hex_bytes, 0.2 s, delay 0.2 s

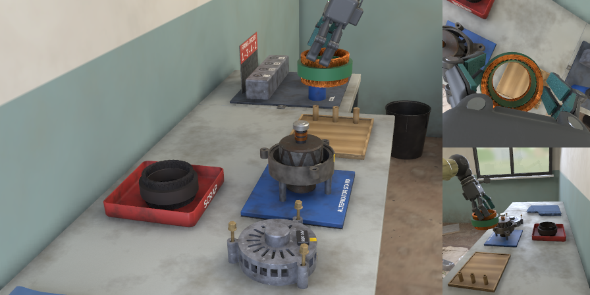R 200 315 1174, -41 91 8, 17 0 99, 109. Camera 1318, -3 41 91, 100 6 0

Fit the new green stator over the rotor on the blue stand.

8925C384785780173B26E
